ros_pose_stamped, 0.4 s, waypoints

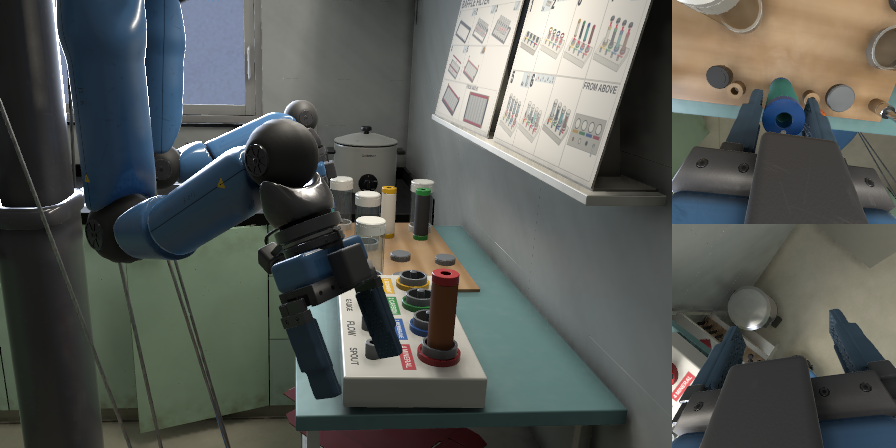R 376 -486 178, 34 -32 -88, -68 -73 0, 94. L 386 305 113, 26 -1 -97, -5 -100 0, 45. Base. Camera 310 -1028 486, 7 96 -28, 100 -7 2
right_pose: {position: {x: 0.3762, y: -0.4856, z: 0.1776}, orientation: {x: 0.903, y: -0.354, z: 0.226, w: 0.090}}
right_gripper: {position: 0.0940}
left_pose: {position: {x: 0.3861, y: 0.3047, z: 0.1135}, orientation: {x: 0.991, y: -0.024, z: 0.131, w: 0.003}}
left_gripper: {position: 0.0450}
base: {forward: 0.0000, left: 0.0000, turn_left: 0.000}

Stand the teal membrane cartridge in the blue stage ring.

right_pose: {position: {x: 0.3761, y: -0.4855, z: 0.1776}, orientation: {x: 0.903, y: -0.354, z: 0.225, w: 0.090}}
left_pose: {position: {x: 0.3872, y: 0.3045, z: 0.1123}, orientation: {x: 0.991, y: -0.024, z: 0.131, w: 0.003}}
left_gripper: {position: 0.0270}
base: {forward: -0.0001, left: 0.0002, turn_left: 0.000}
